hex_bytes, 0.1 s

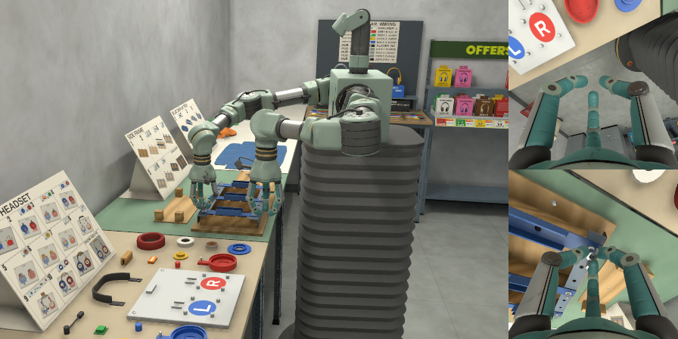R -171 628 1652, 0 100 0, -97 0 23, 13, tips 0 -16 147, 10 7 146, -13 7 146. L 37 515 1318, 0 100 0, 6 0 100, 21, tips 0 19 146, 16 -9 147, -16 -9 147. Base. Camera 702, 0 29 96, 100 -1 0

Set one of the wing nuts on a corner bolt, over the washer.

800800800800800800FFF800800800800800800800800800800800800800800800D9D800800800800800800800800800800800800
